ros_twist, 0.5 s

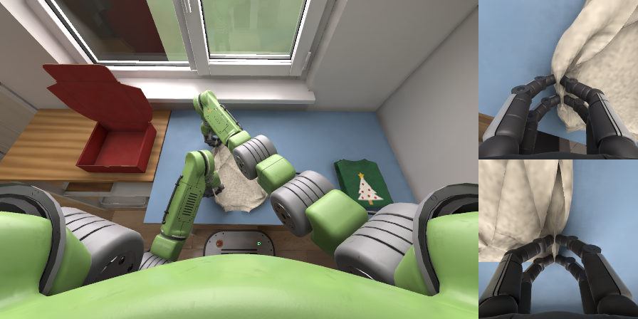R 577 121 18, 0 0 -100, 0 100 0, 0, tips 19 -13 145, 18 2 146, -18 1 145, -18 -14 146. L 329 120 20, 0 0 -100, 40 -92 0, 0, tips 18 7 148, 18 -9 148, -18 -1 146, -18 15 145. Base. Head 0 62. Camera 98 2 738, 47 0 -88, 0 -100 0

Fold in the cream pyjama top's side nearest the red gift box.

right_twist: {linear: {x: 0.001, y: -0.016, z: 0.035}, angular: {x: 0.01, y: 0.00, z: 0.00}}
right_gripper: {position: 0.000}
right_thumb: {thumb_x: 0.000, thumb_y: 0.000, thumb_z: 0.000}
right_index: {index_x: 0.000, index_y: 0.000, index_z: 0.000}
right_middle: {middle_x: 0.000, middle_y: 0.000, middle_z: 0.000}
right_ring: {ring_x: 0.000, ring_y: 0.000, ring_z: 0.000}
left_twist: {linear: {x: -0.010, y: -0.015, z: 0.033}, angular: {x: -0.01, y: 0.01, z: -0.26}}
left_gripper: {position: 0.000}
left_thumb: {thumb_x: 0.000, thumb_y: 0.000, thumb_z: 0.000}
left_index: {index_x: 0.000, index_y: 0.000, index_z: 0.000}
left_middle: {middle_x: 0.000, middle_y: 0.000, middle_z: 0.000}
left_ring: {ring_x: 0.000, ring_y: 0.000, ring_z: 0.000}
cmd_vel: {linear: {x: 0.000, y: 0.000}, angular: {z: 0.000}}
head: {pan: 0.00, tilt: 0.00}
